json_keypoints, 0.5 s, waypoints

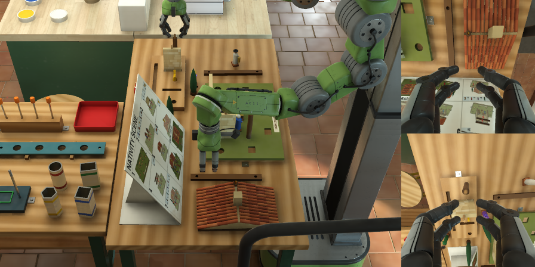R 600 -360 183, -1 1 -100, -100 3 1, 31, tips 18 -24 146, 18 23 146, -18 23 146, -18 -23 146. L 479 296 156, -1 1 -100, 1 100 1, 34, tips 18 25 146, 18 -25 146, -18 -25 146, -18 25 146. Base. Camera 517 1375 1383, -1 -70 -71, -100 1 1
{"right": {"points": [600.8, -361.1, 302.6, 625.3, -361.2, 182.5, 574.8, -359.5, 182.8], "thumb": [18.3, -23.7, 146.3], "index": [18.4, 22.8, 146.1], "middle": [-18.4, 23.5, 146.1], "ring": [-18.4, -23.4, 146.2]}, "left": {"points": [480.2, 294.7, 276.3, 479.7, 322.6, 156.5, 479.1, 268.9, 156.1], "thumb": [18.2, 24.9, 146.5], "index": [18.4, -24.8, 146.4], "middle": [-18.4, -24.7, 146.5], "ring": [-18.4, 24.7, 146.5]}, "base": [0.0, 0.0, 0.000]}

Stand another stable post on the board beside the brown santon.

{"right": {"points": [604.2, -368.5, 301.8, 629.8, -368.7, 181.8, 578.9, -368.7, 181.8], "thumb": [18.3, -23.8, 146.3], "index": [18.4, 23.4, 145.8], "middle": [-18.4, 23.6, 146.1], "ring": [-18.4, -23.5, 146.2]}, "left": {"points": [480.3, 295.0, 276.1, 479.7, 322.6, 156.3, 479.2, 269.3, 155.9], "thumb": [18.2, 25.0, 146.4], "index": [18.4, -24.5, 146.5], "middle": [-18.4, -24.4, 146.2], "ring": [-18.4, 24.3, 146.2]}, "base": [0.0, 0.1, 0.000]}
